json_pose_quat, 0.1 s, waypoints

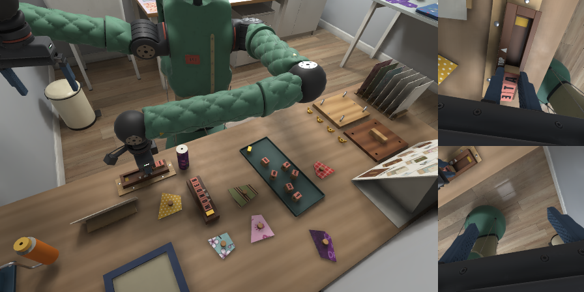R 537 -471 304, 0 0 -100, 0 -100 0, 110. L 650 -275 52, -10 -3 -99, -96 -25 11, 23. Base. Camera 1091 -161 673, -61 18 -78, 22 98 5
{"right": {"position": [0.537, -0.471, 0.304], "rotation": [0.000, -1.000, 0.000, 0.000], "gripper": 0.110}, "left": {"position": [0.650, -0.275, 0.052], "rotation": [0.041, 0.790, -0.611, -0.033], "gripper": 0.023}, "base": [0.000, 0.000, 0.000]}

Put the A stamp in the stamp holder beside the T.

{"left": {"position": [0.647, -0.276, 0.047], "rotation": [0.008, 0.791, -0.612, -0.005], "gripper": 0.018}, "base": [0.000, 0.000, -0.001]}
